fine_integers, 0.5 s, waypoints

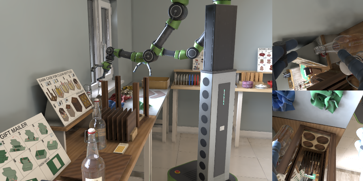R 537 235 1084, -19 37 -91, -56 -80 -21, 126, tips 0 -75 145, 12 74 146, -12 74 146. L 515 694 1108, -12 86 -50, 7 -49 -87, 70, tips 0 44 145, 12 -42 146, -12 -43 146. Base. Camera -1381 1468 1414, 84 -51 -21, -52 -85 -1
53652,23526,108382,-26888,7808,4238,12610,0,-7500,14518,1151,7383,14647,-1152,7384,14648,51461,69428,110765,-20891,-1471,889,6974,0,4439,14513,1151,-4228,14638,-1151,-4261,14648,0,0,0

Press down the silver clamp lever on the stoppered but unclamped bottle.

53604,23544,108403,-26886,7807,4234,12610,0,-7491,14495,1152,7405,14618,-1151,7406,14618,47118,68647,112511,-20698,-3736,2188,6942,0,4443,14613,1152,-4263,14640,-1151,-4266,14649,-4,4,0
